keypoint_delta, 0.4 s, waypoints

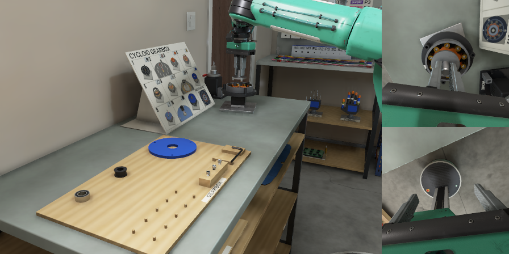R 500 26 1221, -1 100 -1, 62 1 78, 110. L 197 246 1357, 0 100 0, -70 0 72, 15. Base. Camera 403, 0 33 94, 100 0 0

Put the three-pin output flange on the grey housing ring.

R500500500 L507515518508500488487500509 B500500500
